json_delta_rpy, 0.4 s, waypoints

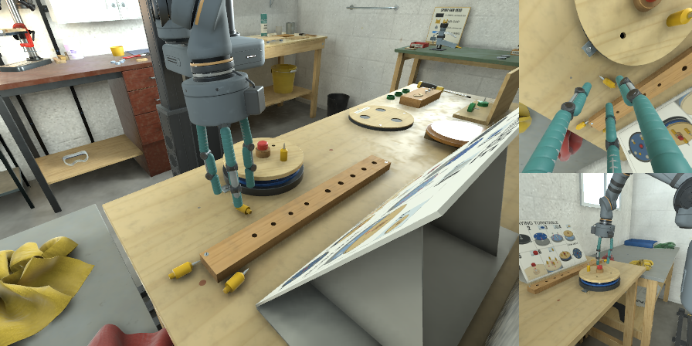R 558 -251 915, 10 2 -99, -5 100 2, 58. Base. Camera 911 -472 1213, -66 52 -54, 63 77 -3

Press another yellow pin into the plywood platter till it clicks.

{"arm": {"position": {"x": -0.5, "y": 3.8, "z": -34.1}, "rotation": {"roll": 0.0, "pitch": 0.0, "yaw": -1.3}, "grip": 0.27}, "base": {"forward": 0.0, "left": 0.1, "turn_left": 0.0}}
